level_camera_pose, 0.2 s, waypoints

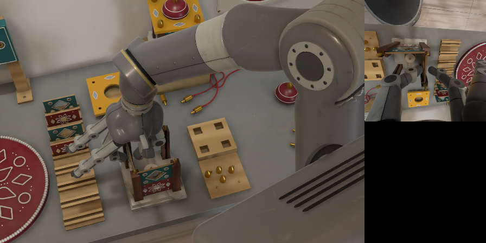R -105 963 589, -14 99 -3, -95 -14 -27, 13, tips 0 -19 176, 30 119 162, 0 18 178, -30 121 161. Base. Camera 1931, 1 82 57, 100 -1 0
R474741397486599497405486473013t500500500i500500500m500500500r500500500 B500500500

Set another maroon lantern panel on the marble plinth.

R473735397486599497405486473014i500505496r500504497 B501500500
